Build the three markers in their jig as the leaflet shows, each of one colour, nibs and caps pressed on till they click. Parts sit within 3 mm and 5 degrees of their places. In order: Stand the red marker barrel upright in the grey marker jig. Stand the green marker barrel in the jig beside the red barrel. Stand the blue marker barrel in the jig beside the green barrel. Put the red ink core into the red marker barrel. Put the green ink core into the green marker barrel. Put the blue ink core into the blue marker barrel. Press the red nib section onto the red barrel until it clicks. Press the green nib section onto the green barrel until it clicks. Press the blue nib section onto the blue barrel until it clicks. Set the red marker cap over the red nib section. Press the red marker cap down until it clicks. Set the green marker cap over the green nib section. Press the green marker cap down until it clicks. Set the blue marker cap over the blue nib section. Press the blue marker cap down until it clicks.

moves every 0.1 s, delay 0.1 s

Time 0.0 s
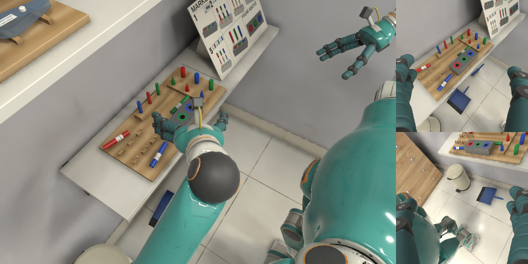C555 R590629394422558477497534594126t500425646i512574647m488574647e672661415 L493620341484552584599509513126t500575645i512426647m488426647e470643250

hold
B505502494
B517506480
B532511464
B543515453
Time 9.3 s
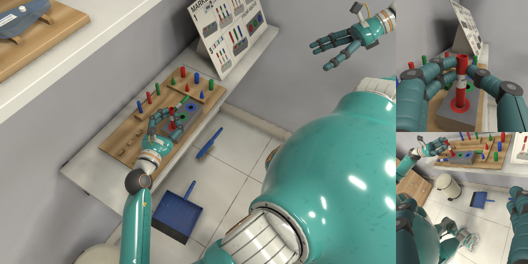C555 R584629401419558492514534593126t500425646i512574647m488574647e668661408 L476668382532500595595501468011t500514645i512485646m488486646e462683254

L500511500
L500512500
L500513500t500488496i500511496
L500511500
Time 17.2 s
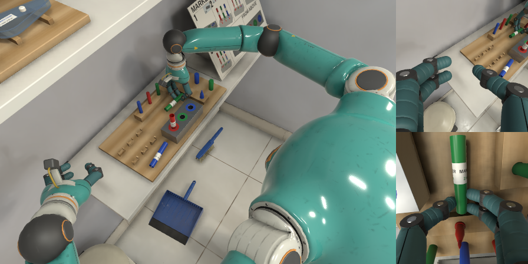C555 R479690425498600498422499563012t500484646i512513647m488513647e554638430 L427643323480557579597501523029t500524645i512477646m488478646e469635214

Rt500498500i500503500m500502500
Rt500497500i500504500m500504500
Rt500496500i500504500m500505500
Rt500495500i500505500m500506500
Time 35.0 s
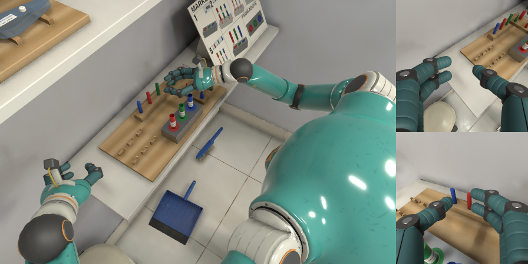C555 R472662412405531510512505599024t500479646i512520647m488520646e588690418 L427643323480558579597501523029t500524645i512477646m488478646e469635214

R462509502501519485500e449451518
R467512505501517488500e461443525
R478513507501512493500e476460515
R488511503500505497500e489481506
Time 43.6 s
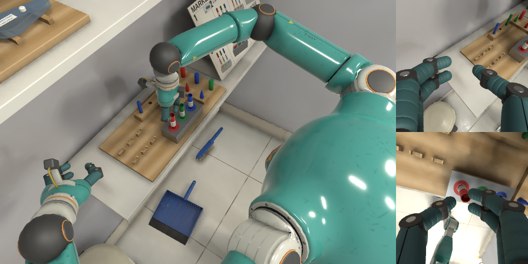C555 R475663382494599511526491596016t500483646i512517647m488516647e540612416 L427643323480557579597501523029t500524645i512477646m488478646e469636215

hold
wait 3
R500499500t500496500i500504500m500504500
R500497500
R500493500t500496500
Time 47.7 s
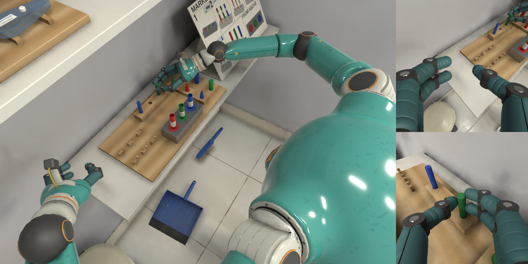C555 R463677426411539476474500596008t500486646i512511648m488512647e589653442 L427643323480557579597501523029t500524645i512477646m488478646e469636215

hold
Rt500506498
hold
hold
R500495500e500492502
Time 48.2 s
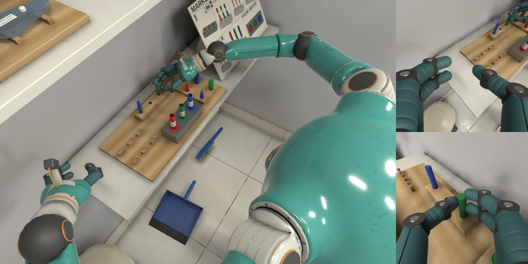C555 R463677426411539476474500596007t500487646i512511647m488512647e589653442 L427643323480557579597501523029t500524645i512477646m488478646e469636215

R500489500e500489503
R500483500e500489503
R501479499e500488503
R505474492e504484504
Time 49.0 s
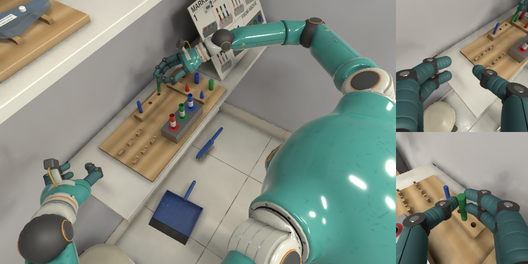C555 R467660419411539476474500596006t500487646i512511647m488512647e592641445 L427643323480557579597501523029t500524645i512477646m488478646e469636214

R525479462
R524483462500500499500
R523486465
R517491474
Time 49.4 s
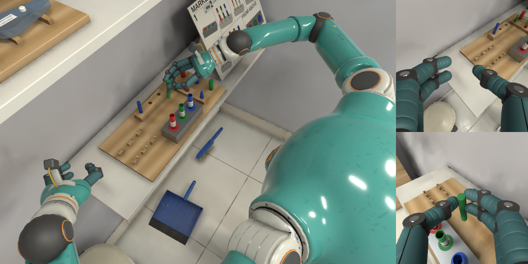C555 R477651402412540476474499596006t500487646i512511647m488512647e596638445 L427643323480557579597501523029t500524645i512477646m488478646e469636215

R511497483
R505499492
R501500498
hold
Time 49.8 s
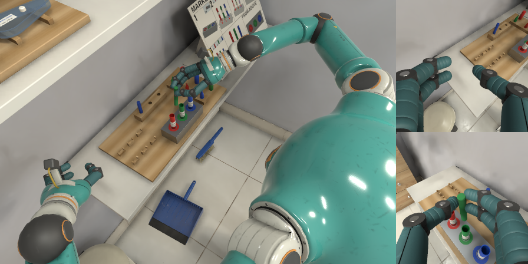C555 R482649394412541476474500596006t500487646i512511647m488511647e596638445 L427643323480557579597501523029t500524645i512477646m488478646e469636215

hold
R502500502500500498500
R505501504499500496500
R506503504499500495500
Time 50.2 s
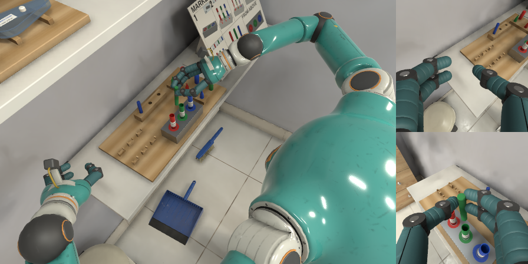C555 R483649394413542476474501596006t500487646i512511647m488511647e596638445 L427643323480557579597501523029t500524645i512477646m488478646e469636215

R505504504499500495500
R503504503499500496500
R501504501
R500505500
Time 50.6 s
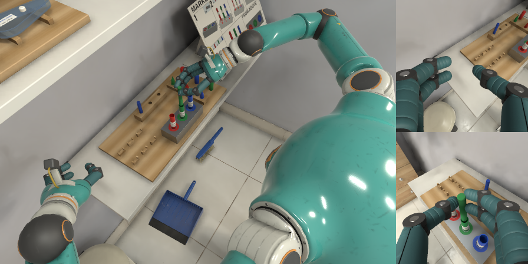C555 R485651396415547475474504596006t500487646i512511647m488511647e598635446 L427643323480557579597501523029t500524645i512477646m488478646e469636215

R500507500
R500509500
R500512499e501504500
R500515499
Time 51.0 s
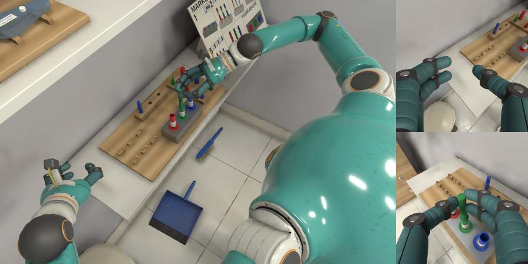C555 R485654396415547475474504596006t500487646i512511647m488511647e598637446 L427643323480557579597501523029t500524645i512477646m488478646e469636215

R500517500
R500516500
R500512500
R500507499
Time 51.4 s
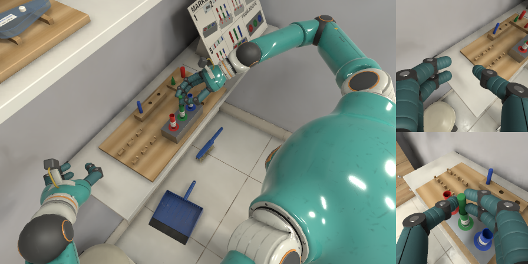C555 R485661395415547475474504596006t500487646i512511647m488511647e599640445 L427643323480557579597501523029t500524645i512477646m488478646e469636215

hold
Ri500496499
hold
Rt500504498i500497499
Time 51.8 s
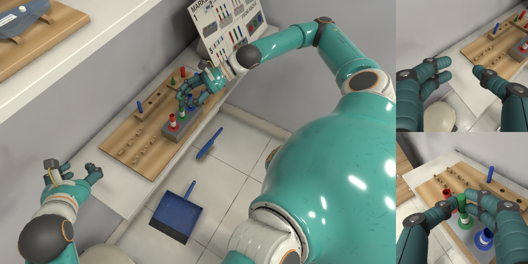C555 R485662395415547475474504596006t500487646i512511647m488512647e599642445 L427643323480557579597501523029t500524645i512477646m488478646e469636215

R500500500t500501500i500499500m500499500
R500501500t500499500i500501500m500501500
Rt500498500i500502500m500502500
Rt500497500i500503500m500504500
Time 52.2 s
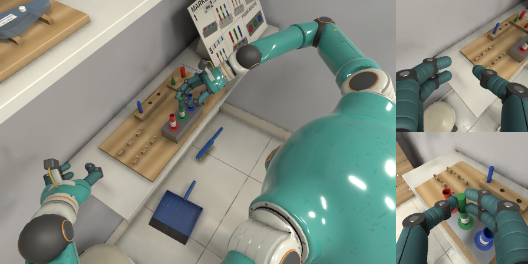C555 R485662395415547475474504596009t500486646i512512647m488512647e599642445 L427643323480557579597501523029t500524645i512477646m488478646e469636215

R500499500t500496500i500504500m500505500
R500498500t500493500i500507500m500507500
R500495501t500495500m500505500
R498492501
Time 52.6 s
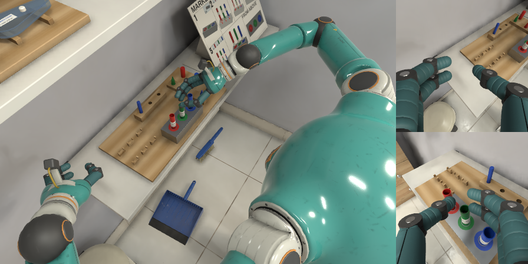C555 R485662395415547475474504596019t500481646i512517647m488518647e599642445 L427643323480557579597501523029t500524645i512477646m488478646e469636215

R489493502
R478496504500500501500
R467502507500500503500
R458507509501500504500
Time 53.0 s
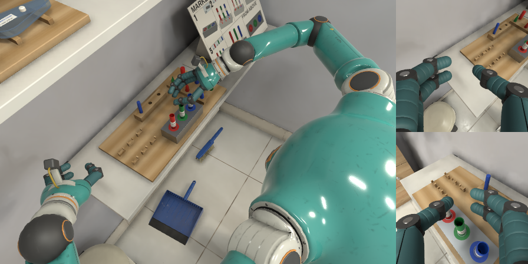C555 R478659397415546475474504596023t500479646i512519647m488520647e595641445 L427643323480557579597501523029t500524645i512477646m488478646e469636215

R454510510501500504500e468509491
R454511510500500505500e469507490
R458512509500500505500
R463514508501500503500
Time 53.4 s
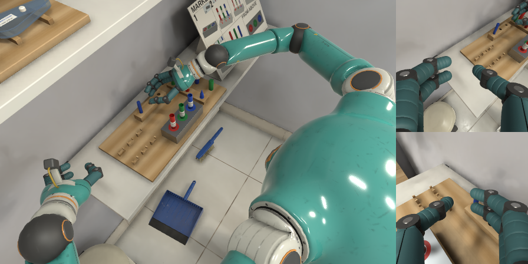C555 R458664402412541475473501596023t500479646i512520647m488520647e581645442 L427643323480557579597501523029t500524645i512477646m488478646e469636215

R473512506501500502500
R484510504
R494505502500501501500
hold
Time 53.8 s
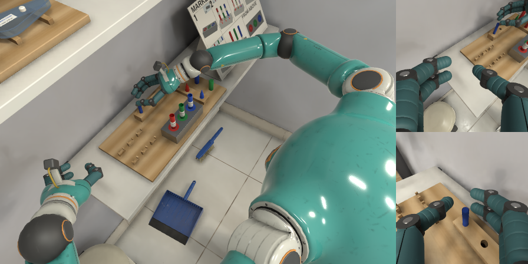C555 R448669405411539475473500596023t500479646i512520647m488520647e572647438 L427643323480557579597501523029t500524645i512477646m488478646e469636215

hold
hold
R500504501
R500508501
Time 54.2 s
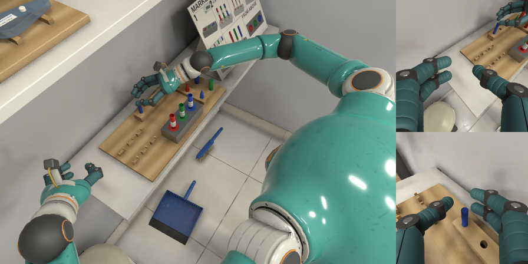C555 R448669405411538476474500596023t500479646i512520647m488520647e572648438 L427643323480557579597501523029t500524645i512477646m488478646e469636214

R500515501
R500519501t500505500i500494500m500495500
R500516500t500506500
R500511500t500506500i500494500m500494500
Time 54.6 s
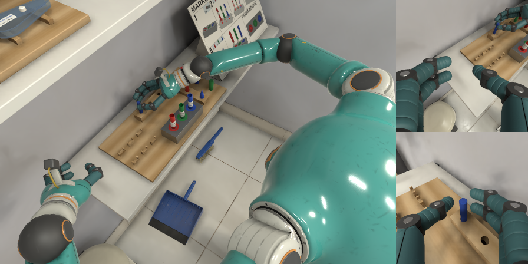C555 R448675405411538476474500596020t500481646i512518647m488518647e572651437 L427643323480557579597501523029t500524645i512477646m488478646e469636214

R500506500t500506500i500493500m500494500
Rt500506500i500494500m500494500
Rt500506500i500493500m500494500
Rt500502499i500497499m500498499
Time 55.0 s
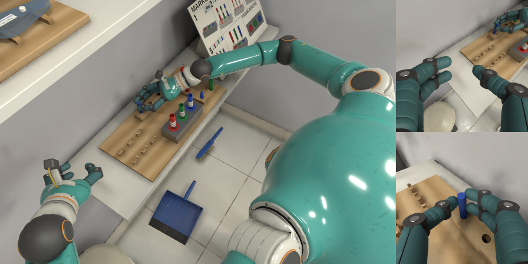C555 R448677405411538476474500596008t500487646i512511648m488513647e572652437 L427643323480557579597501523029t500524645i512477646m488478646e469636214

Rt500505497i500495497m500496497
Rt500507496m500495497
Rt500508497i500494498m500494498
Ri500495498
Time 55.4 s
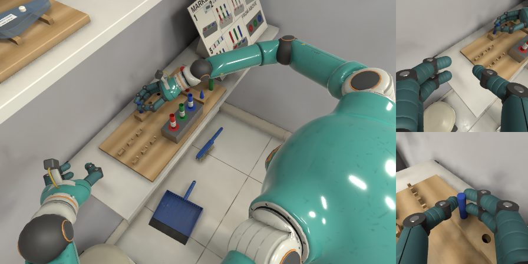C555 R448677405411538476474500596006t500488646i512510647m488512646e572652437 L427643323480557579597501523029t500524645i512477646m488478646e469636214

hold
hold
R500495500
R500489500
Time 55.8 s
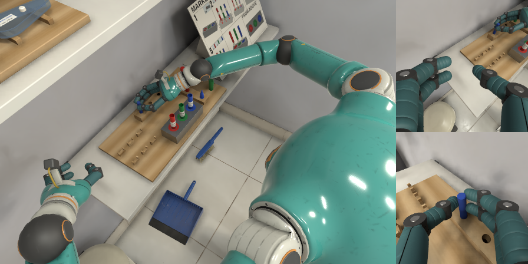C555 R448677405411538476474500596006t500488646i512510647m488512647e572652437 L427643323480557579597501523029t500524645i512477646m488478646e469636214

R500483500
R502479501
R510473501500501500500
R522469501500502499500
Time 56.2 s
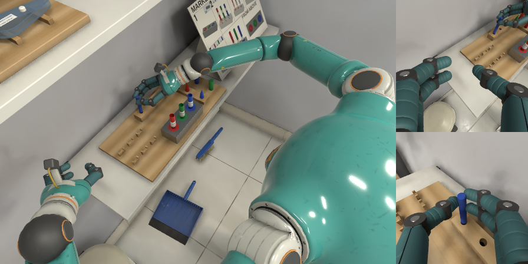C555 R449669406411538476474500597006t500488646i512510647m488512647e572649438 L427643323480557579597501523029t500524645i512477646m488478646e469636214

R535470502500504499500
R543473501500506499500
R548476501500507499500
R549478502500507500500
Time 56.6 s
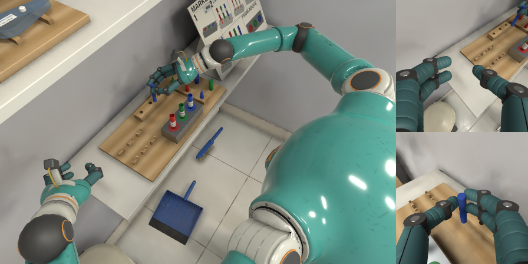C555 R465656405410539482481500598006t500488646i512510647m488512647e583645442 L427643323480557580597501523029t500524645i512477646m488478646e469636214

R549482502499507500500e541487508
R546486501499505499500
R535491501500503499500
R522496501
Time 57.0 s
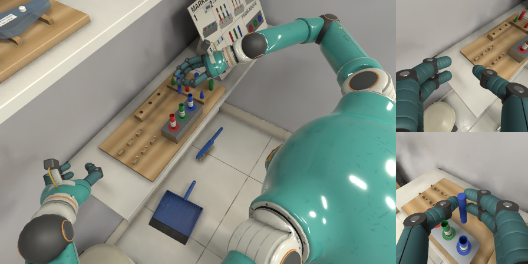C555 R486649405409540491490500599006t500488646i512510647m488512647e601639445 L427643323480557580597501523029t500524645i512477646m488478646e469636214

R510498500
hold
hold
hold
R502501501
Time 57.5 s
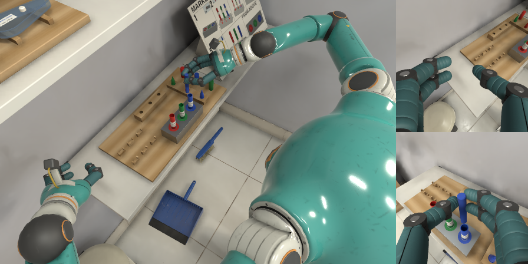C555 R490648405409540491490500600006t500488646i512510647m488512647e607637445 L427643323480557579597501523029t500524645i512477646m488478646e469636214

R504502502499500500500
R505504502
R504506501499500500500
R502506500
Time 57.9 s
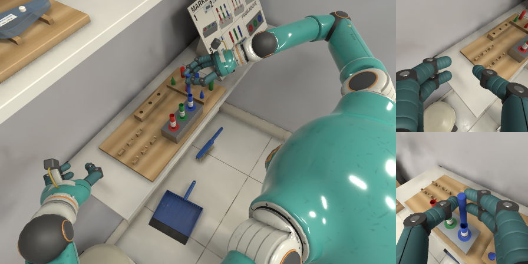C555 R491649406409540491490501600006t500488646i512510647m488512647e609637445 L427643323480557579597501523029t500524645i512477646m488478646e469636214

R500505500
R500505500
R500507500
R500510500
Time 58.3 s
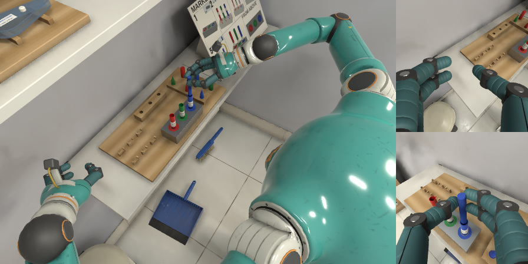C555 R492652406409540491490501600006t500488646i512510647m488512647e610639445 L427643323480557579597501523029t500524645i512477646m488478646e469636214

R500512500
R500515500
R500517500
R500516499
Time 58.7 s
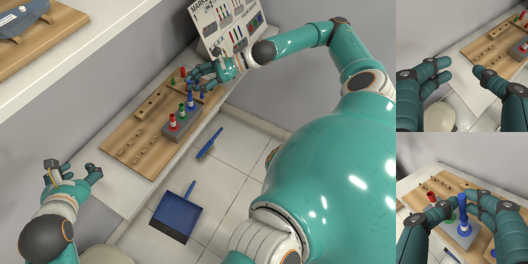C555 R492657406409540491490501600006t500488646i512510647m488512647e611643445 L427643323480557579597501523029t500524645i512477646m488478646e469636214

R500513499
R500507500
hold
R500500500
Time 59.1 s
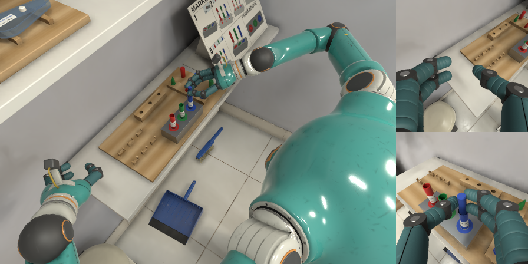C555 R492662406409540491490502600006t500488646i512510647m488512647e611647444 L427643323480557579597501523029t500524645i512477646m488478646e469636214

hold
Rt500505498i500496499m500495498
R500501500t500502500i500499500m500498500
Rt500499500i500501500m500501500
Rt500498500i500502500m500502500
Rt500497499i500503499m500504499
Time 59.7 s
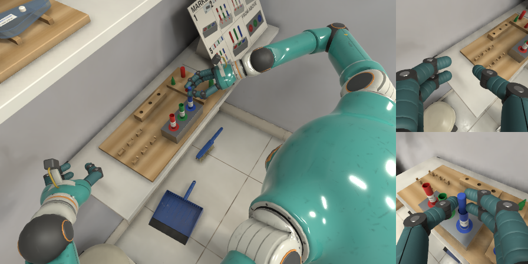C555 R492663406409540491490501600008t500487646i512511647m488513647e611647444 L427643323480557579597501523029t500524645i512477646m488478646e469636214

R500499500t500496500i500504500m500505500
R500498500t500493500i500508500m500507500
R500495500t500494500i500507500m500505500
R500493501500501499500
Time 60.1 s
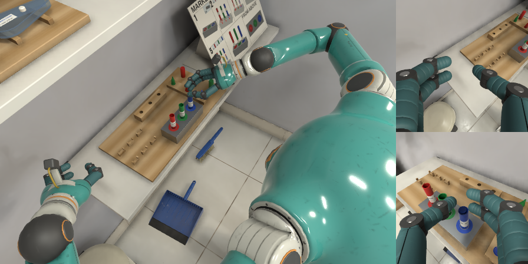C555 R492662406409540491490501600016t500483646i512515647m488517647e611647444 L427643323480557579597501523029t500524645i512477646m488478646e469636214

R498495508498503494500
R496499516495505487500e491475505
R494503520493508480500
R494505520492512473500
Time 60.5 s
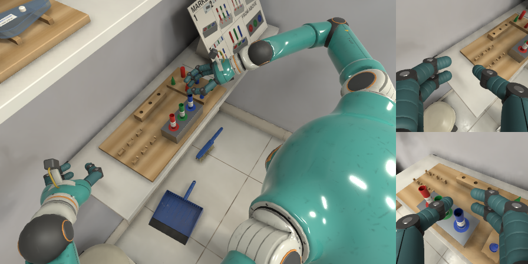C555 R491661409413548493495506600024t500479646i512520647m488520647e609641445 L427643323480557579597501523029t500524645i512477646m488478646e469636214

R494507518492515470500
R495507516493516470500
R495507515495518471500
R495508515497519472500
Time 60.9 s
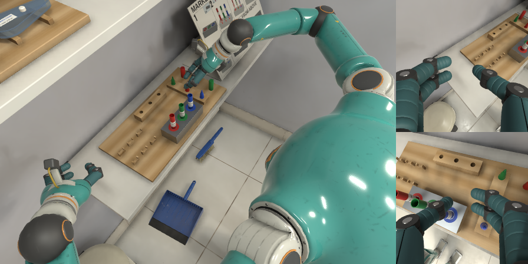C555 R489664418439579499521517596025t500478646i512520647m488520647e592632445 L427643323480557579597501523029t500524645i512477646m488478646e469636215

R495509515499520472500
R494510515501520473500
R494512515502520474500
R495515516503519477500
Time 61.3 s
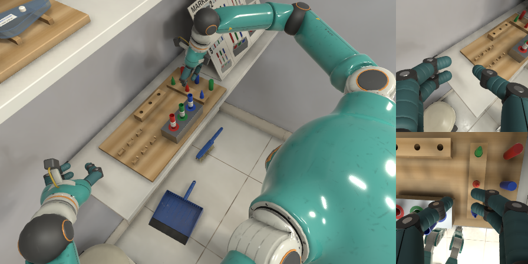C555 R488669424478597507553507584025t500478646i512520647m488520647e571626440 L427643323480558579597501523029t500524645i512477646m488478646e469636215

R496515512504514484500
R497512507503508491500
R499507504502503496500
hold
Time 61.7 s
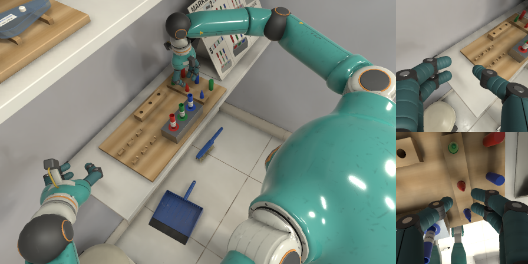C555 R487675429506599511569488571025t500478646i512520647m488520647e557625432 L427643323480558579597501523029t500524645i512477646m488478646e469636215

hold
hold
R500505501
R499510501
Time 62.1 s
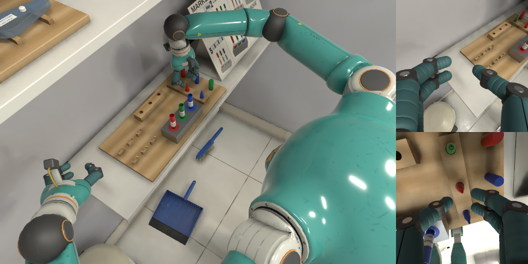C555 R487676430506599512570487571025t500478646i512520647m488520647e556625432 L427643323480557579597501523029t500524645i512477646m488478646e469636215

R499517500
R500522500t500505500i500495500m500495500
R500520500t500506500i500494500
R500513500499500500500m500495500
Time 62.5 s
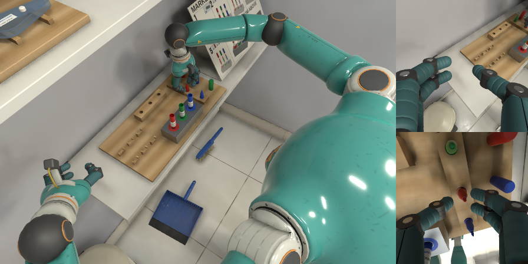C555 R487684430507599512570487571021t500480646i512519647m488519647e556629432 L427643323480557579597501523029t500524645i512477646m488478646e469636215

R500506500t500506500i500494500m500494500
Rt500506500i500494500m500495500
Rt500506500i500494500m500495500
R500500500i500497500m500494500
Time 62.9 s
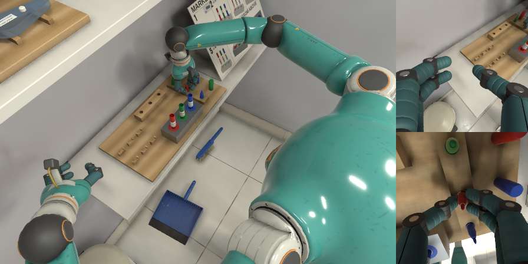C555 R487686430507599511570488571008t500487646i512513647m488513647e556631432 L427643323480557579597501523029t500524645i512477646m488478646e469636215

Rt500500499i500499499m500494500
Rm500494500
Rt500506498i500494498m500497499
Rt500514495i500488496m500493496
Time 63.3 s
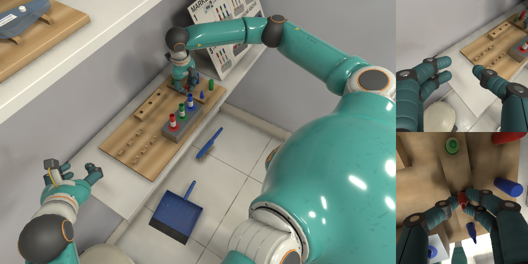C555 R487686430507599511570488571005t500487646i512513647m488507647e556631432 L427643323480557579597501523029t500524645i512477646m488478646e469636215

Rt500521490i500483493m500488493
Rt500521489i500480491m500488493
Ri500478490
R500499500t500518491
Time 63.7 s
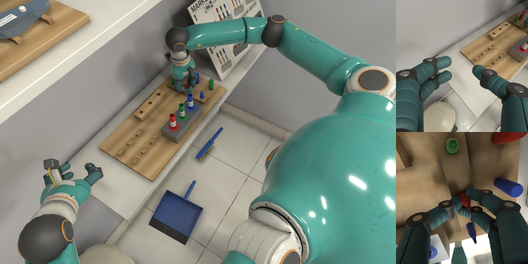C555 R487686430507599511570488571000t500493644i512513648m488500643e556631432 L427643323480557579597501523029t500524645i512477646m488478646e469636215

R500497500t500512494i500482492m500498499
R500494500t500506498i500486495m500502501
R500490500
R500486499
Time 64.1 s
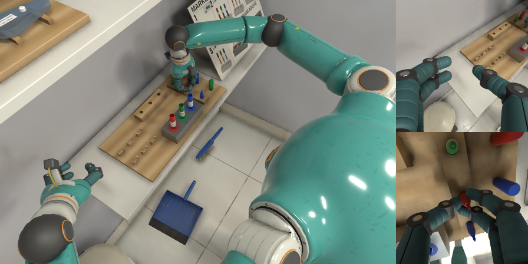C555 R487684430507599511570488571000t500492645i512513648m488501643e556630432 L427643323480557579597501523029t500524645i512477646m488478646e469636215

R500478495500498500500
R499471489500496500500
R498468479500492500500
R498471471500489499500e494475493
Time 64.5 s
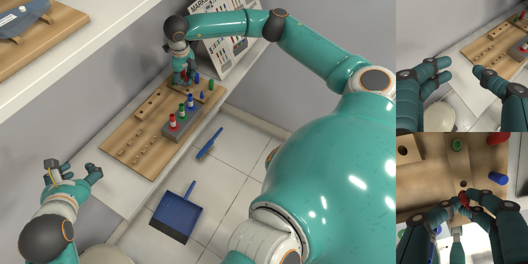C555 R486674427506599511566488574000t500491645i512513648m488502644e556625432 L427643323480557579597501523029t500524645i512477646m488478646e469636215

R498475467500488499500e492474491
R497478466500487500500e492477490
R497482464500486500500e492480489
R497485463500486500500e491483488
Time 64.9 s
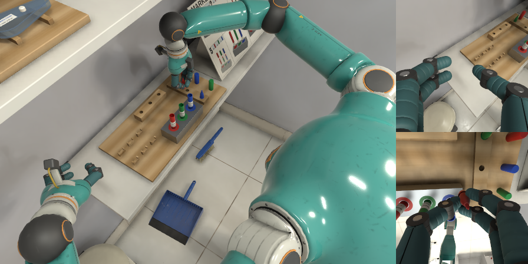C555 R484663412504599512551487585000t500491645i512513648m488502644e552615428 L427643323480557579597501523029t500524645i512477646m488478646e469636215

R497488461499486500500e488491487
R497489460499487500500e487494486
R496491460500489500500e486491483
R497495462500492500500e487485481 Le500500500
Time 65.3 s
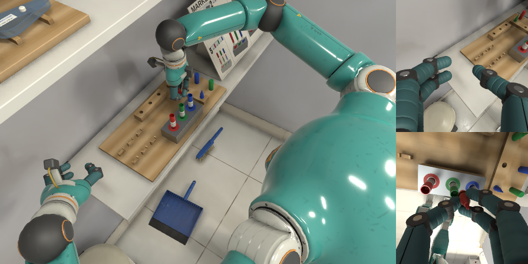C555 R482657394501599513532488594000t500491645i512513648m488502644e547610423 L427643323480558579597501523029t500524645i512477646m488478646e469636215

R498498472500495500500e492487486
R499500483
R499501492
hold
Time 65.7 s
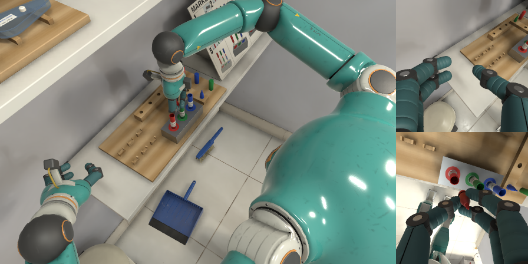C555 R481657383500599513526487596000t500491645i512513648m488502644e543605416 L427643323480557579597501523029t500524645i512477646m488478646e469636215

hold
R498501500
R495501499
R491504498
R489506498499500500500
